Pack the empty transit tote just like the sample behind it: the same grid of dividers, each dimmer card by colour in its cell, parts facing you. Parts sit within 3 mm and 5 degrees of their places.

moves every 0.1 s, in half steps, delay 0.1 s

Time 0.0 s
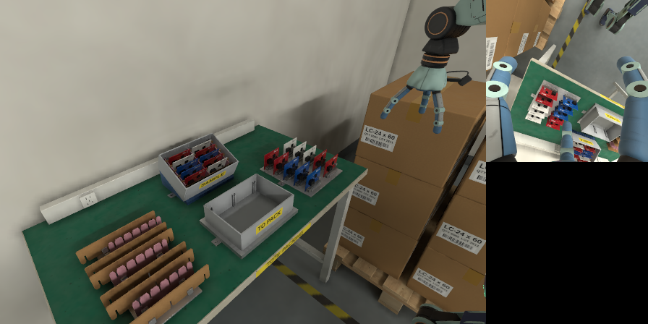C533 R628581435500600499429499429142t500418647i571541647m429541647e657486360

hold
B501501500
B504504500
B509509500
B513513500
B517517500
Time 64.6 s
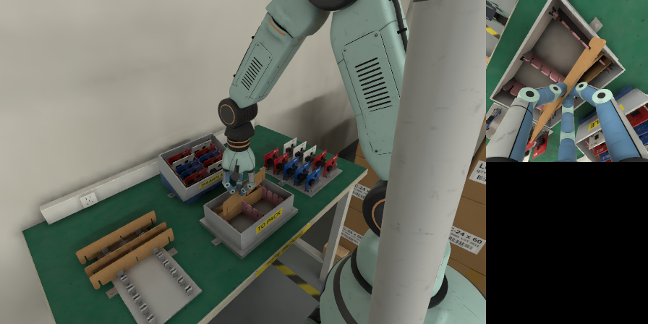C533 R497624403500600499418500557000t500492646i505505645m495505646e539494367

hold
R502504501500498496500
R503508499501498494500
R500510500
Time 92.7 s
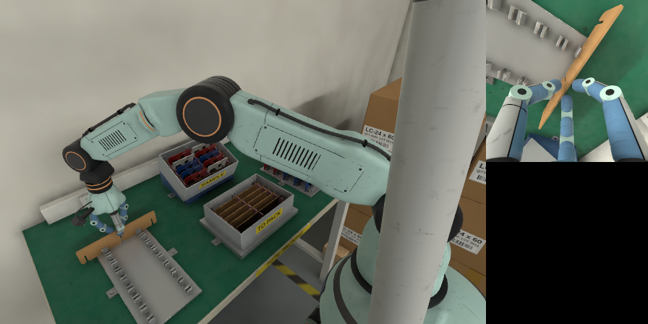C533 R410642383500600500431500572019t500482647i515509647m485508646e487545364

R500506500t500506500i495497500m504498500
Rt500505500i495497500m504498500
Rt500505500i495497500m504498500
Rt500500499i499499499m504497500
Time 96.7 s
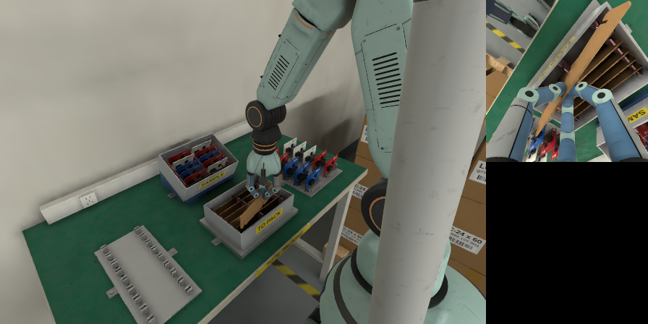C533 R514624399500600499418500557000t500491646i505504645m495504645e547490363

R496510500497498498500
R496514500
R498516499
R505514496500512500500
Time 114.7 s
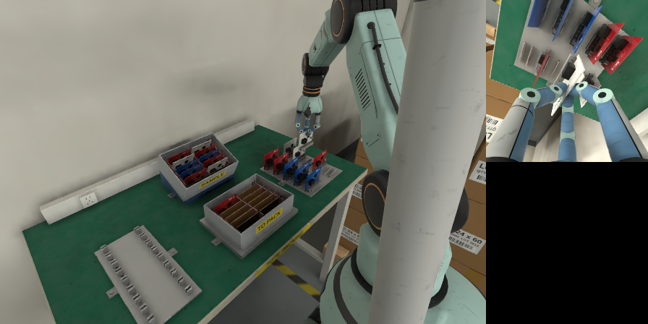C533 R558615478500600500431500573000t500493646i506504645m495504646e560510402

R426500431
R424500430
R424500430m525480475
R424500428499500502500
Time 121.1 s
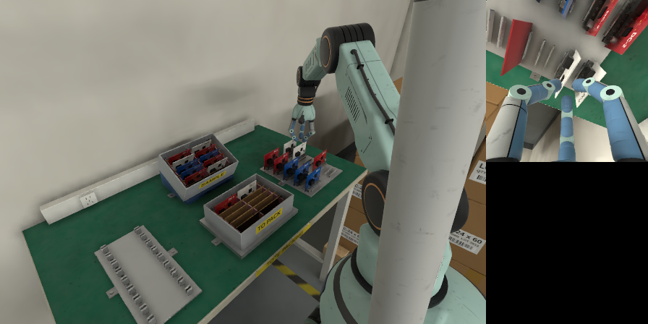C533 R559630496499600500431500573020t500482646i516509647m484509647e561530418

R498512499
R498526499
R498532499
R498530499
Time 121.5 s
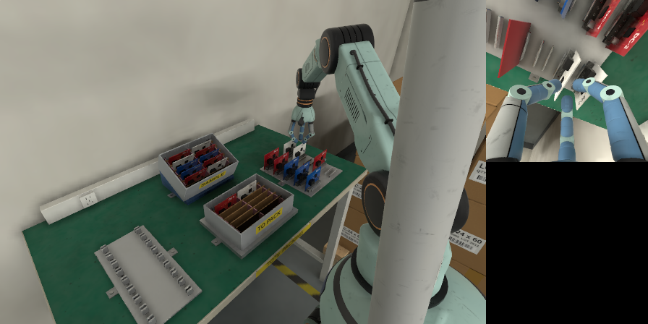C533 R559632496500600500431500573020t500482646i516509647m484509647e561531418

R500524500
R500522500t500505500i495497500m505497500
R500514500
R500506500t500505500i495497500m505497500
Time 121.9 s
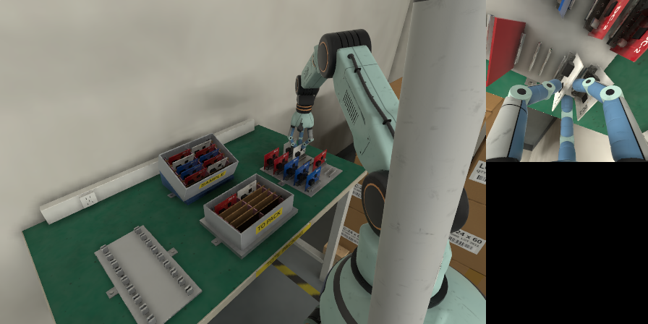C533 R559638496500600500431500573018t500484646i515509647m485509647e561533420

R500502500t500505500i495497499m505497499
Rt500505500i495497499m505497499
Rt500505500i495497500m505497500
Rt500499500i500499500
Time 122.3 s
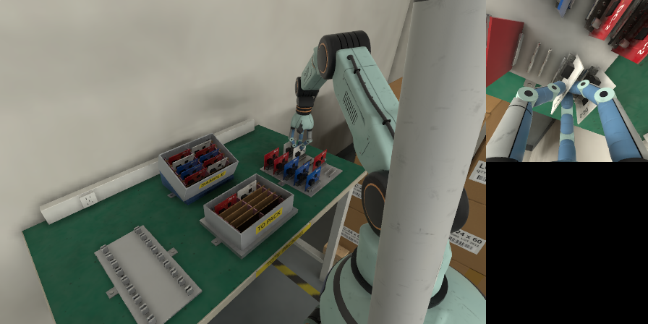C533 R559639496500600500431500573005t500490647i509505647m491506647e561534420

Rt500501499i499498499
Rt500512494i487492491m512492491
Rt500522487i475486481m522486481
Rt500528482i469482473m529482473
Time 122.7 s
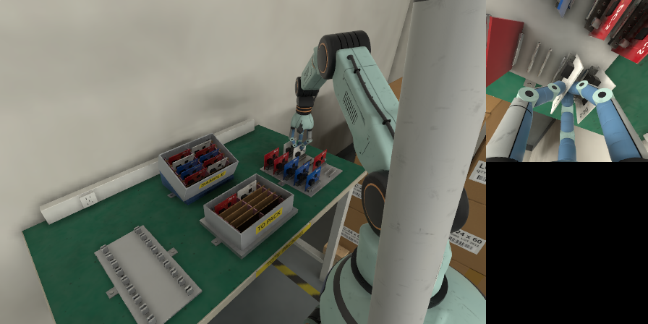C533 R559639496500600500431500573001t500490647i507504647m494504647e561534420

R500496500t500526482i470482473m528482474
R500482500t500525483m528482474
R500462500
R500436500
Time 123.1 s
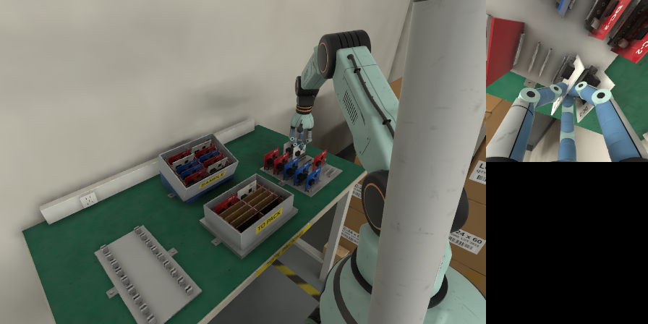C533 R559637496500600500431500573000t500492646i505504646m495504646e561533420

R497416496
R488412484
R476424468
R457452446
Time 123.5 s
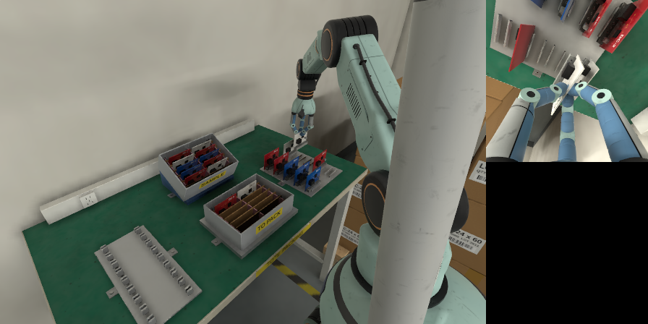C533 R558621494499600501431499573000t500492646i505504646m495504646e561524414

R442478427498500499500
R437494419
R437498417
R437500417
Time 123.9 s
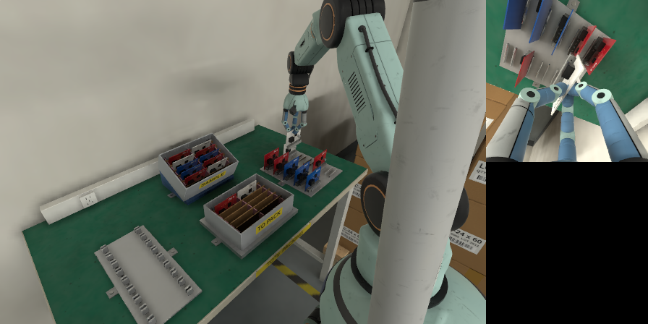C533 R546614480500600500431500573000t500492646i505504646m495504646e555512403

R437500417
R436500418
R437498417
R437498417
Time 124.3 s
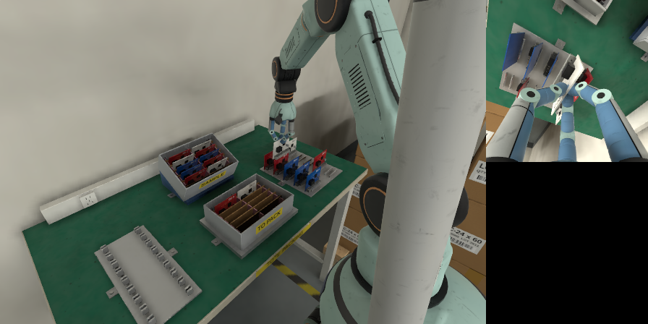C533 R532614461500600500431500573000t500492646i505504646m495504646e550503391

R436500418
R436500418
R437500417
R437500417498500503500
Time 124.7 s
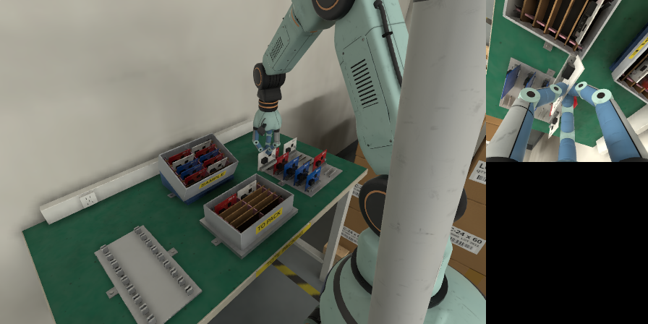C533 R518614443501600500431500573000t500492646i505504646m495504646e546497381

R437500417
R434500417
R436500418
R436508418
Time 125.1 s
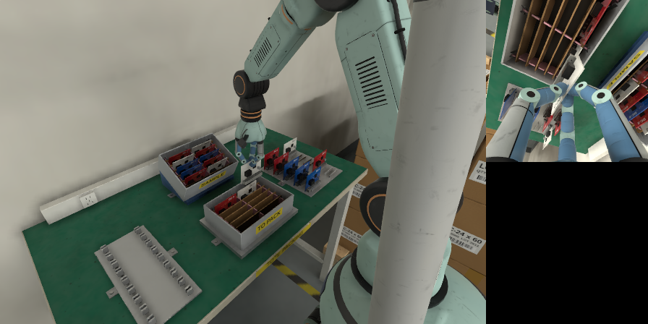C533 R504614424500600500431500573000t500492646i505504646m495504646e543494372

R442518424
R455520441
R468518459
R484510480
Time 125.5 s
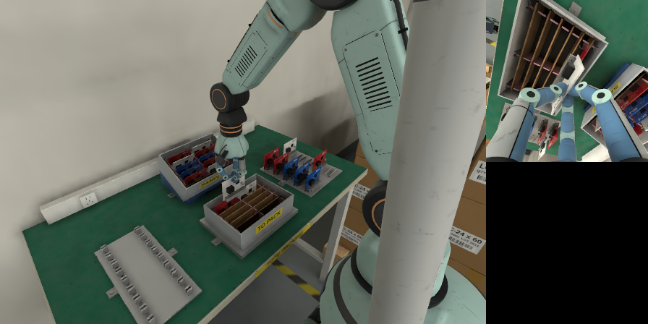C533 R492617408500600500431500573000t500492646i505504646m495504646e539494367

hold
hold
hold
R503504499497498501500
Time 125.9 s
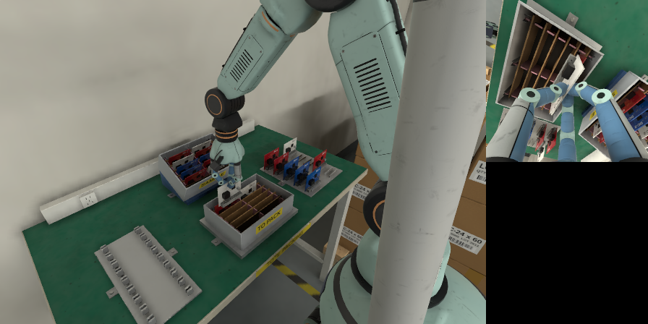C533 R490619405499600500431500573000t500492646i505504646m495504646e537494367

R506508497496498500500
R505514496
R501518498
R500526500
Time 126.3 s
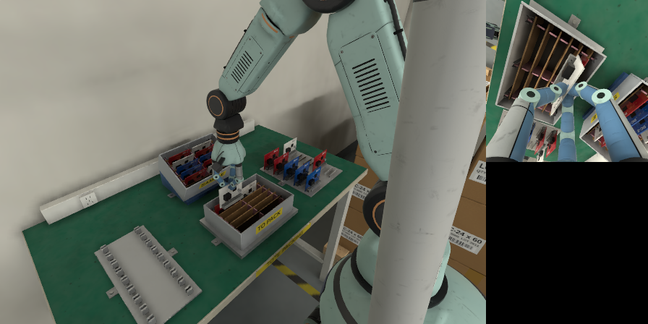C533 R490620405499600498431501572000t500492646i505504646m495504646e537495368

R500534500
R500532500
R501528498
R500532500
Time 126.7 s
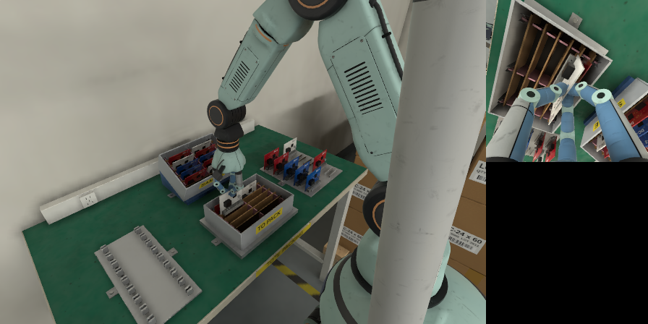C533 R490627405500600497431502572000t500492646i505504646m495504646e534498371

R498538499
R498538499
R500534500
R500524500
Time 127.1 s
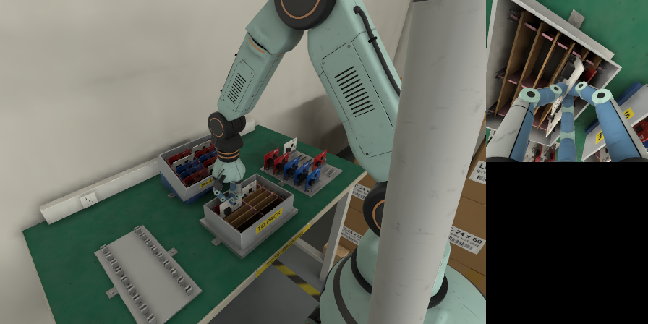C533 R490635405500600498431502572000t500492646i505504646m495504646e529501374

R500514500
R500508500
R500506500t500519488i477486481m522486481
R500504500t500507497i492495495m508495495
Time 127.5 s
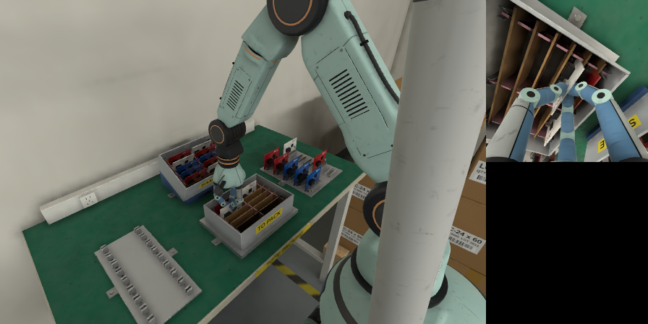C533 R490639405500600498431501572000t500492646i505504646m495504646e527503376

R500504500t500499500i501500500m499500500
R501502498t500497500i502501500m498501500
Rt500495500i504502500m496502500
Rt500492500i507503500m493503500
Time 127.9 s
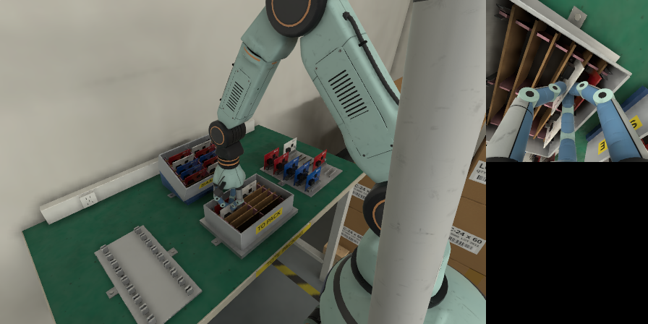C533 R490639405500600498431501572003t500490647i507506646m493506646e527504376

Rt500492499i507503500m493503500
Rt500496500
hold
Rt500501500
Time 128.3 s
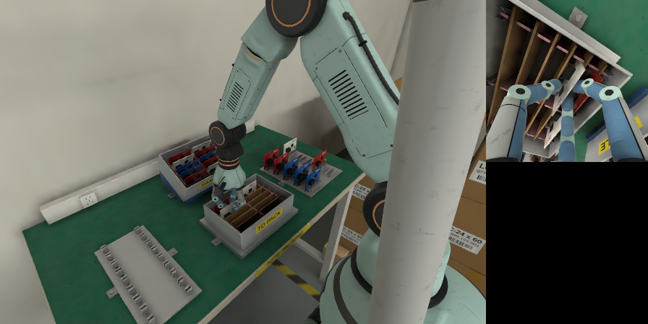C533 R490640404500600498431501572018t500482646i514508646m487509646e527504376

R500496500t500501500
R500482500
R502464501
R508450507
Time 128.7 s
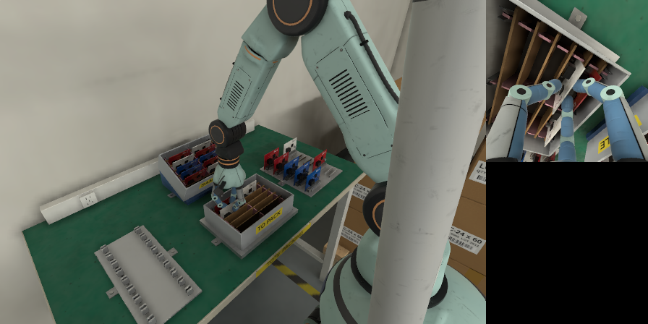C533 R490638404500600498431501572018t500482646i515509646m486509646e528503375

R521448516
R543466538
R565488557
R575500567501500498500
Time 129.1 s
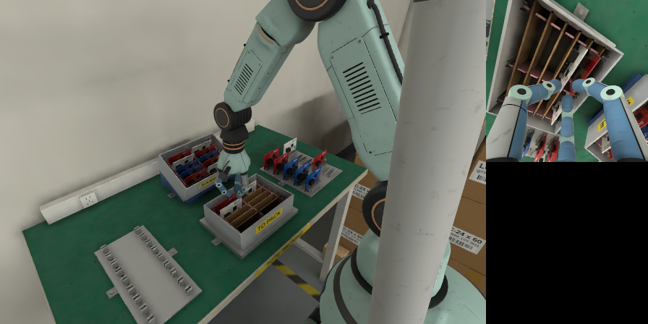C533 R495628409499600498431501572018t500483646i515509646m486509646e535498373

R578502569
R579502567
R581502568
R582502571
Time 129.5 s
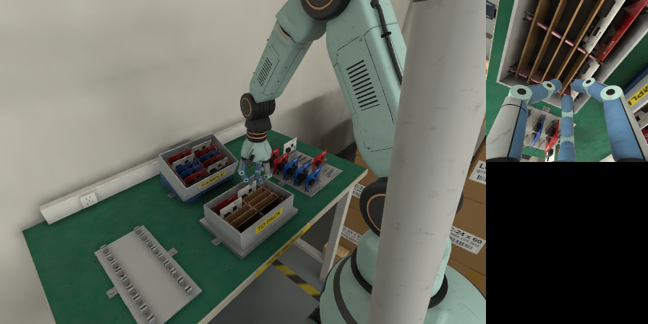C533 R512628423499600498431501572018t500483646i515509646m486509646e541498378

R580502570
R580500570
R578502569
R580502570
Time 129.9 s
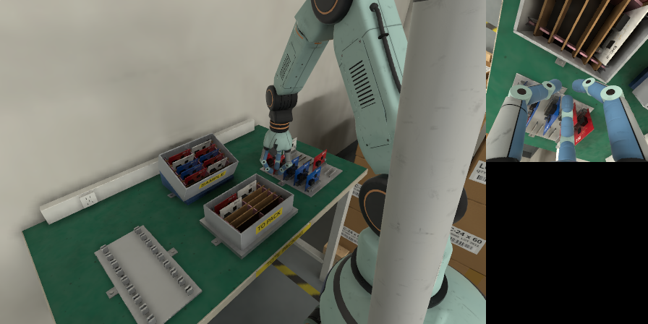C533 R530628439499600498431501572018t500483646i515509646m486509646e547500386

R582502571
R578500569504500497500
R580500570
R579502567
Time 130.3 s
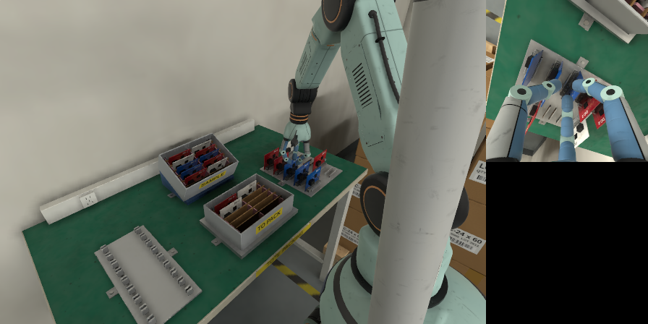C533 R548629455499600499431501572018t500483646i515509646m486509646e554504395

R580502570
R578502569
R578502566
R560500552
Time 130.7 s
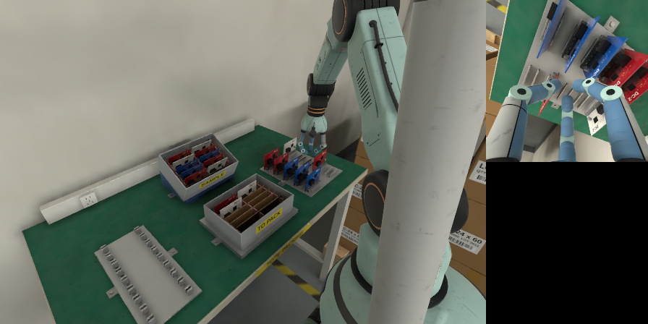C533 R565629470500600499431500572018t500483646i515509646m486509646e562511404

R541500537
R522500519
hold
hold
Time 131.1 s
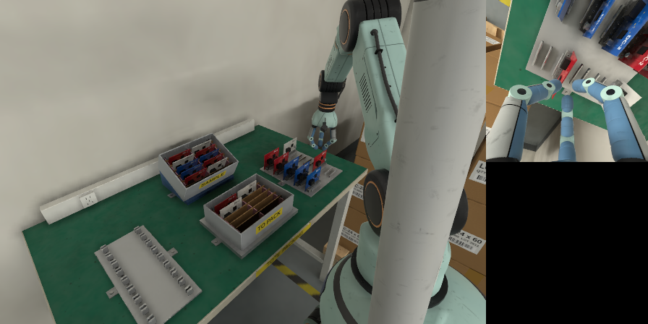C533 R575629478500600499431500572018t500483646i515509646m486509646e567516409

hold
R504514500
R507530499503500499500
R504534500
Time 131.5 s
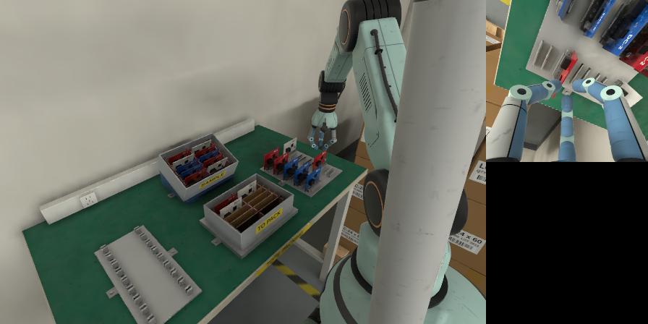C533 R576630478500600499431500572018t500483646i515509646m486509646e567516409

R502530501
R502526501
R500522500t500505500i497498500m503497500
R500516500
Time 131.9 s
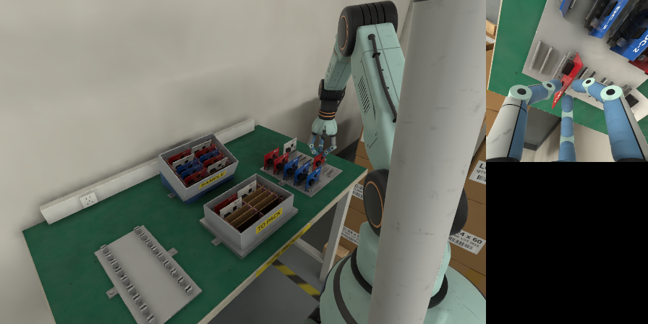C533 R576637478500600500431500572018t500483646i515509646m486509646e568519411

Rt500505500i497498500m504498500
Rt500505500i496498500m504498500
R500500500t500505500i497498500m504498500
Rt500505500i496498500m504498500
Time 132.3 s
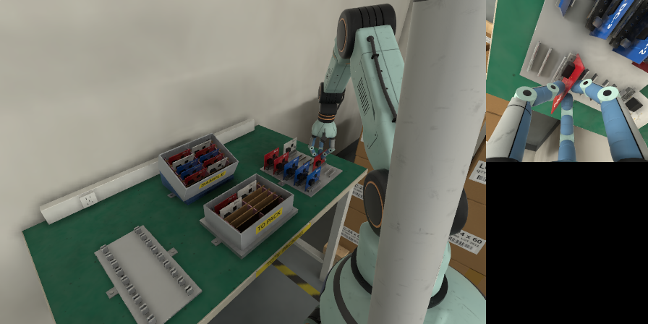C533 R576639478500600501431500572009t500489647i511507646m489506646e568520412

Rt500499500i496497500m504497500
Ri501500500m505496500
Rt500503499i499499499m502498499
Rt500514494i488492492m512492491
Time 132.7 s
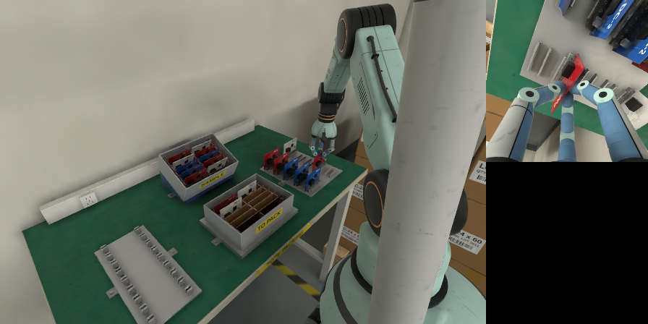C533 R576639478500600501431500572004t500489647i508505647m493505648e568520412

Rt500522487i476486482m523486480
R500498500t500527482i470482474m529481472
R500482500i472483475
R500462500t500525483m527482474
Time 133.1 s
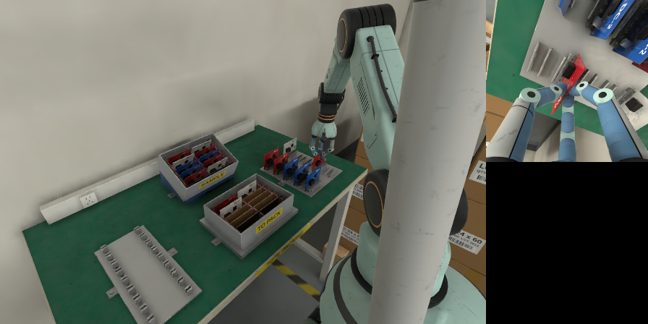C533 R576639478500600501431500572000t500493646i506505645m495505646e568520412

R500438500
R497418496m528482474
R486414488
R472424475
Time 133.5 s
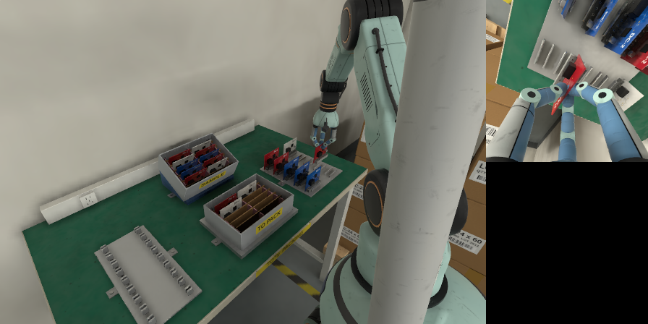C533 R576626478500600501431499572000t500493646i506505645m495505646e567514407

R450452458
R431478443
R420494435
R418500434
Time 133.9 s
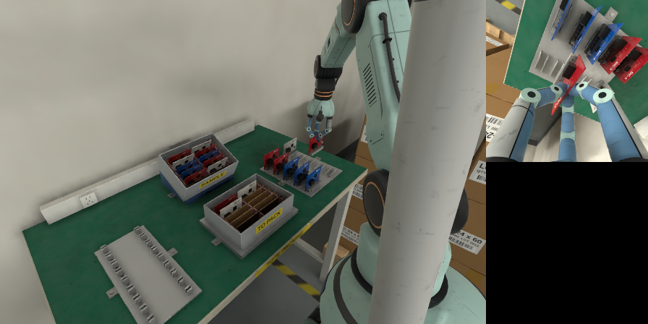C533 R566615469500600501431499572000t500493646i506505645m495505646e562504396

R420500435
R421500436498500503500
R422500434
R421500433
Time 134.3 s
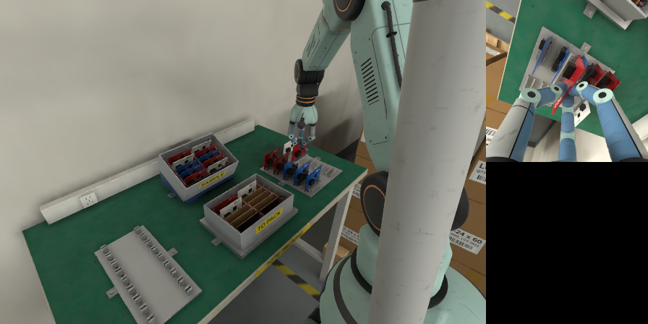C533 R548615455500600501431499572000t500493646i506505645m495505646e556498387

R420500435
R418500434
R420500435
R420502435
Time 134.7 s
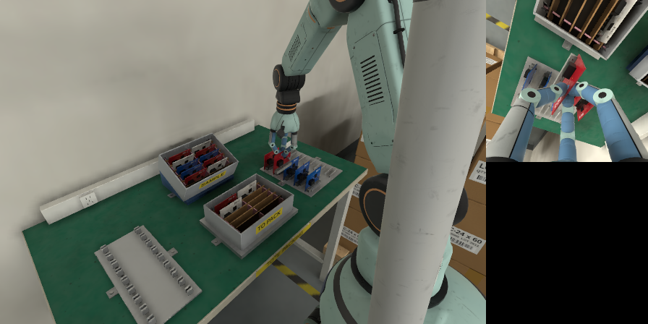C533 R531615440500600501431499572000t500493646i506505645m495505646e551495378

R423510437
R426518440
R443520454
R461518467
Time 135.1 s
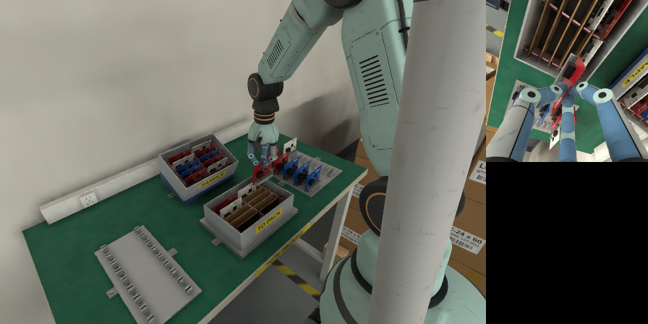C533 R514617426500600501431500572000t500493646i506505645m495505646e546494372

R480512482
hold
R500500500499500502500
hold
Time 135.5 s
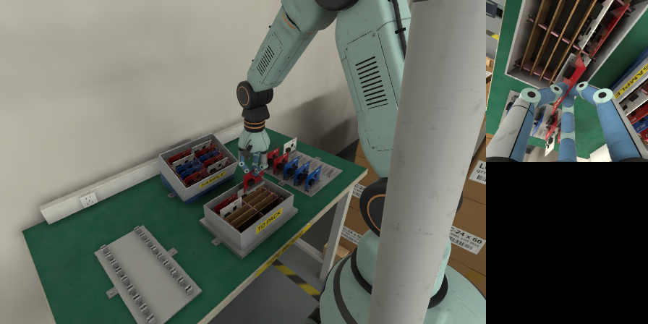C533 R508620422500600500431500572000t500493646i506505645m495505646e543494372

hold
R501508503498500499500
R500518504497498498500
R498530503
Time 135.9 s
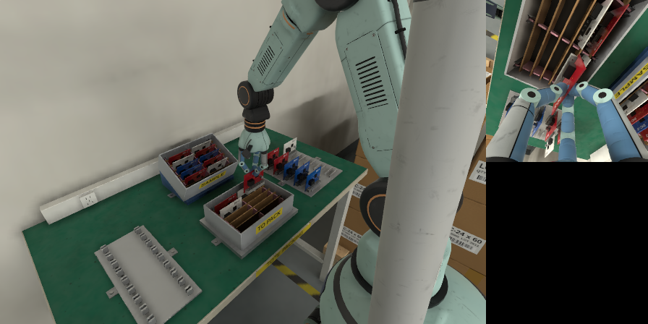C533 R509620422499600500431500572000t500493646i506505645m495505646e543495373

R499536502
R500532500
R500528500
R498530499
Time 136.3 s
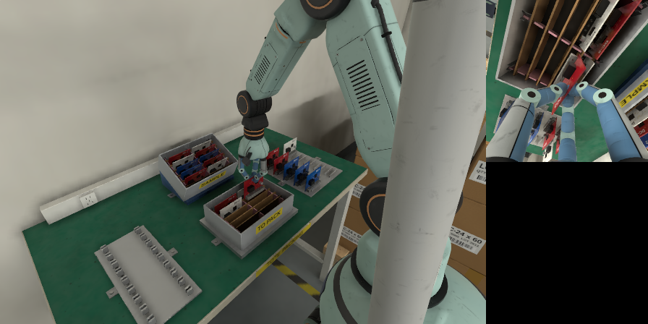C533 R508627422500600498430501572000t500493646i506505645m495505646e540498377

R498536499
R498538499
R500536500
R500524500
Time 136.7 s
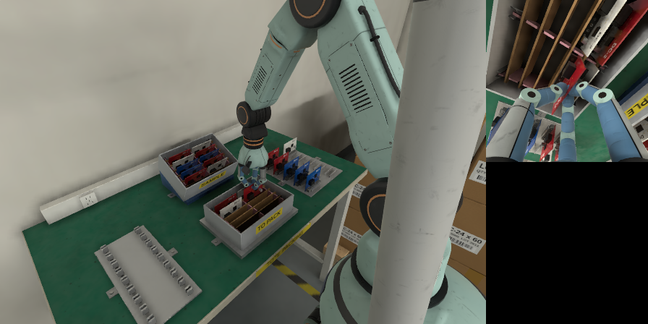C533 R508635422500600498430501572000t500493646i506505645m495505646e537502381

R500512500
R500506500
R500506500t500520488i478486483m522486482
R500506500t500507496i492495495m508495495
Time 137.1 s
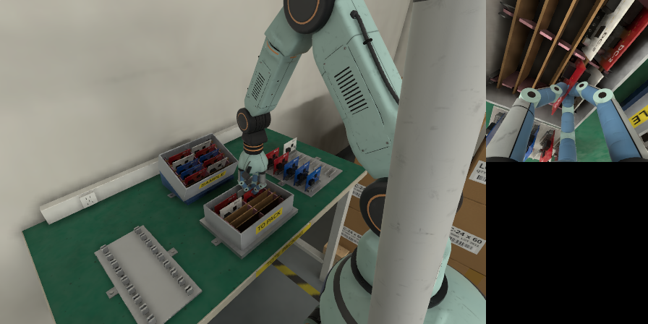C533 R508639422500600499430501572000t500493646i506505645m495505646e535503384

Rt500499500i501500500m499500500
R501500498t500497500i503501500m498501500
Rt500496500i504502500m496502500
R501500498t500492499i506503500m493503500
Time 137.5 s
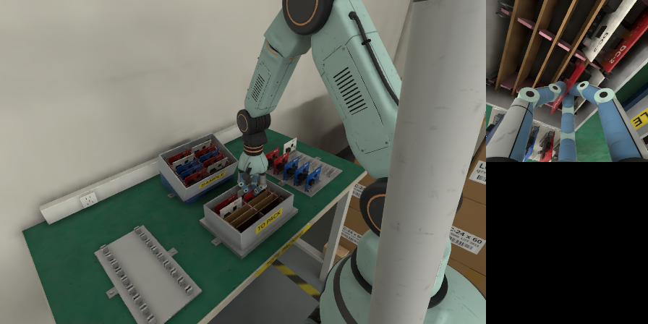C533 R508639422500600499430501572003t500490647i507506646m493506646e535504384

Ri506502501m493503501
Rt500496500
hold
R500498500m498500500
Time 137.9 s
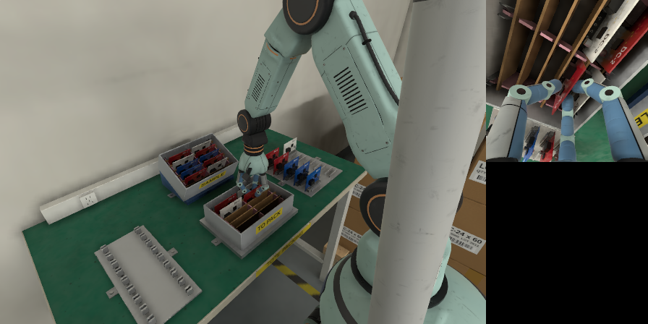C533 R508639422500600499430501572017t500482646i514508646m487509647e535504384

R500484500
R502466501
R507452504i501500500
R516446509
